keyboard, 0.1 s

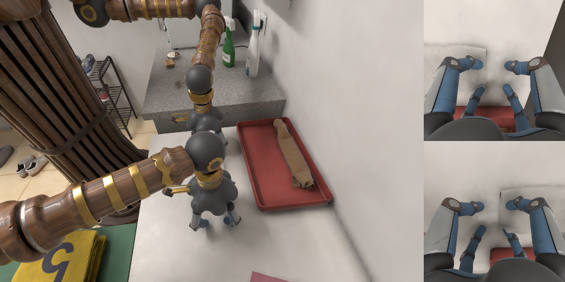R -19 579 246, 3 100 0, 64 -2 76, 71, tips 0 -45 179, 48 0 179, 0 46 179, -44 0 179. L -43 579 517, 3 100 0, -77 3 64, 76, tips 0 44 179, 48 0 179, -1 -51 180, -44 0 179. Base. Camera 1419, -4 74 68, 100 5 0

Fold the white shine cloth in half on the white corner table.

R> x1 index -1 0 0 L> x4 middle 0 3 0
